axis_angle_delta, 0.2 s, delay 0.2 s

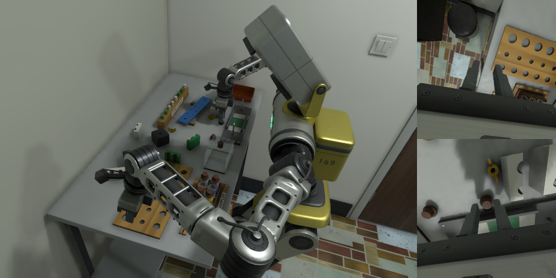R 310 -319 38, 0 0 -100, -7 -100 0, 27. L 437 360 170, 21 -1 -98, 0 -100 1, 27. Base. Camera 179 792 833, 13 -76 -64, -97 -22 6

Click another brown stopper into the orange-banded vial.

right position: 0.0 0.0 -1.3; rotation: -0.12 -0.99 -0.09 0.2
left position: 0.0 0.0 0.0
base: 0.0 0.0 0.0
